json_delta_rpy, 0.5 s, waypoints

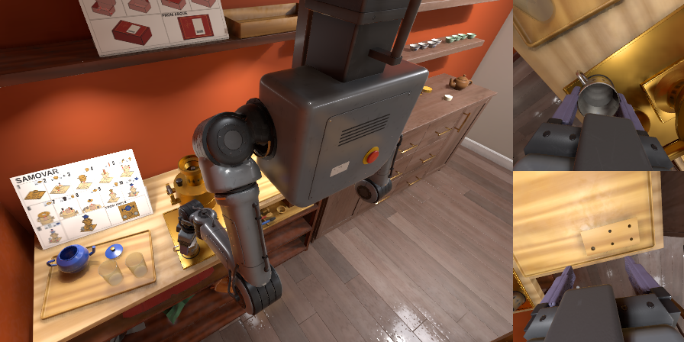R 367 -270 949, 16 -1 -99, -7 -100 0, 94. L 252 329 840, 15 14 -98, 70 -72 0, 66. Base. Camera -353 413 1732, 63 -40 -67, -51 -86 3

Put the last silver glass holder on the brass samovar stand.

{"right": {"position": {"x": -0.1, "y": 0.1, "z": 0.0}, "rotation": {"roll": -0.1, "pitch": 0.6, "yaw": 0.0}}, "left": {"position": {"x": 1.7, "y": -1.0, "z": -6.0}, "grip": 0.62}, "base": {"forward": 0.0, "left": -0.6, "turn_left": 0.0}}
